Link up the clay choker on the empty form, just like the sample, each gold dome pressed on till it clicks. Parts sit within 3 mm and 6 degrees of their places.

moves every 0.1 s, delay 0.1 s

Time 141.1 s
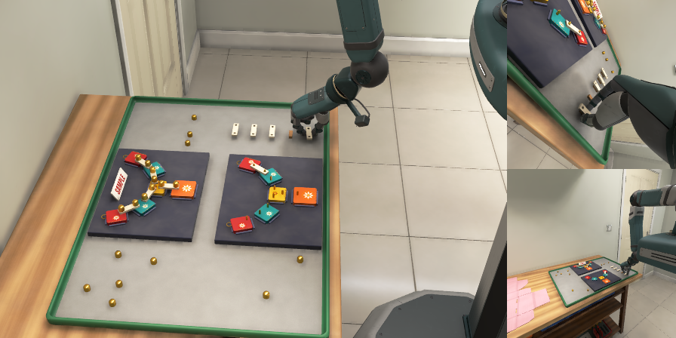C541 R526727547502595532400500507002t515533624i516557625m506544573e539589539

R502502497518482501500
R502502497518483502500
R503503497518485503500
R502502498514489503500
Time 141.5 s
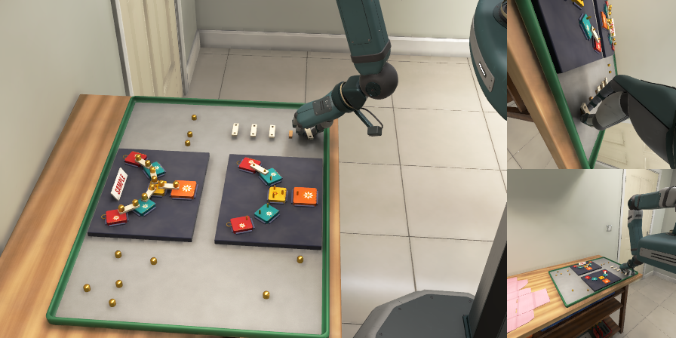C541 R526727547491584553402500483002t515534624i516558626m506544572e537595537

R501501499508494502500
hold
hold
hold
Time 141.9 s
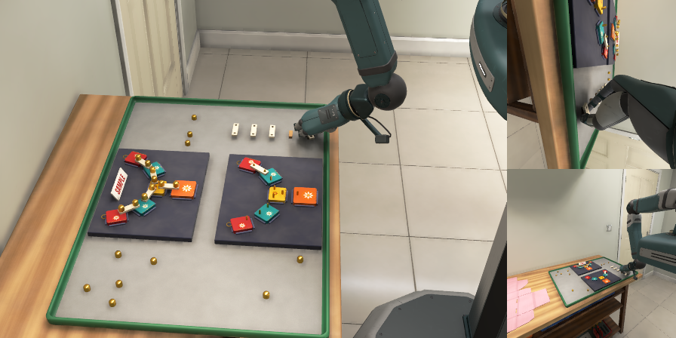C541 R526727546483576562404501472002t515534624i516558626m506544572e536601537

Rt500501500i500499500
Rt500499500i500499500
Rt500498500i500502500
Rt500496500i500504500
hold
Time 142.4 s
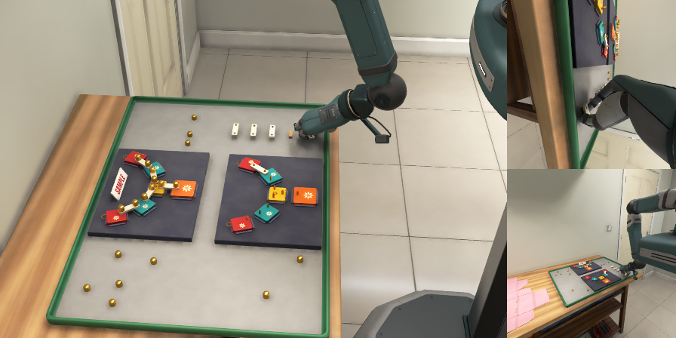C541 R526727546483576562404500472004t515532625i516558626m506544572e536601537

Rt500499500i499504500
Ri499503500
hold
R500498500m500500501
